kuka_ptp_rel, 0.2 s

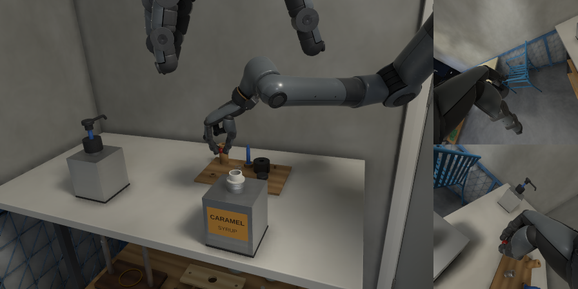R joints -2 38 -4 107 14 -69 40, 540 -431 974, 2 -2 -100, 91 -42 3, 8, tips 17 33 123, 24 57 125, 6 60 125, -13 42 58. L joints 68 52 -42 119 57 -100 68, 570 87 1291, 0 0 -100, -100 0 0, 96, tips 17 13 122, 29 -106 123, 6 -107 125, -18 -107 121. Torso joints 796. Base. Camera 620 357 1322, -8 -92 -39, -99 12 -6

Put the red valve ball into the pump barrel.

R: PTP_REL {A1 0.63, A2 -1.07, A3 -3.29, A4 5.65, A5 -3.19, A6 -5.65, A7 4.01}
R: GRIP(0.0)
L: PTP_REL {A1 -0.11, A2 -0.01, A3 -0.09, A4 0.10, A5 -0.12, A6 0.06, A7 0.08}
SET_torso({t1 1.2})
